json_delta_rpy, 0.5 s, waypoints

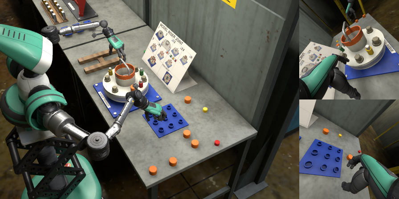R 544 -313 957, 0 -1 -100, 94 -35 1, 51, tips 15 14 124, 23 79 125, 6 80 125, -10 40 66, -21 39 59. L 582 257 977, 0 -3 -100, -33 94 -3, 96, tips 15 12 123, 23 -106 124, 7 -106 125, -10 -40 66, -22 -39 60. Base. Camera -23 -1310 2220, 34 63 -70, 88 -48 -1

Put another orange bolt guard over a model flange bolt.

{"right": {"position": {"x": -9.4, "y": -192.3, "z": -49.1}, "rotation": {"roll": 0.0, "pitch": 0.5, "yaw": 6.0}, "grip": 0.52, "thumb": {"thumb_x": 0.1, "thumb_y": -0.1, "thumb_z": 0.0}, "index": {"index_x": 0.0, "index_y": 0.2, "index_z": 0.0}, "middle": {"middle_x": 0.0, "middle_y": 0.7, "middle_z": 0.0}, "ring": {"ring_x": 0.0, "ring_y": 0.1, "ring_z": -0.1}, "little": {"little_x": 0.0, "little_y": -0.5, "little_z": 0.4}}, "left": {"position": {"x": 0.0, "y": 0.1, "z": 0.2}, "thumb": {"thumb_x": 0.6, "thumb_y": -0.2, "thumb_z": -0.1}, "index": {"index_x": 0.1, "index_y": 0.1, "index_z": 0.0}, "middle": {"middle_x": 0.1, "middle_y": -0.2, "middle_z": 0.0}, "ring": {"ring_x": 0.0, "ring_y": -0.1, "ring_z": 0.0}, "little": {"little_x": 0.2, "little_y": 0.1, "little_z": 0.0}}, "base": {"forward": 0.0, "left": -0.1, "turn_left": 0.0}}
